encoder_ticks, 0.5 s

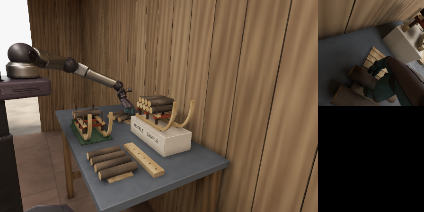R joints -29 99 -67 55 -130 -54 -102, 673 -63 29, 0 10 -99, 6 -99 -10, 30, tips 15 25 124, 24 70 125, 7 70 125, -10 40 63, -21 39 57. Torso joints 848. Base. Camera -265 -1095 465, 76 60 -24, 63 -77 4
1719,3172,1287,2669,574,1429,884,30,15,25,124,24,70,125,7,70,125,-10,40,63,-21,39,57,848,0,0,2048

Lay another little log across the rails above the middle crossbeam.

1707,3074,1301,2763,587,1404,807,15,17,47,118,22,58,123,6,60,121,-10,41,57,-21,40,53,849,0,0,2048
